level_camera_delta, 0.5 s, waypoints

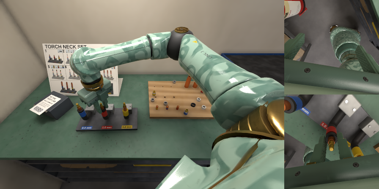R -167 379 313, 0 100 0, 58 0 82, 24. L -409 214 -46, 0 100 0, 77 0 64, 110. Base. Head -40 44. Camera 512, 0 69 72, 100 0 0

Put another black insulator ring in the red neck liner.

R499506501500500500511 L500500500 B500500500
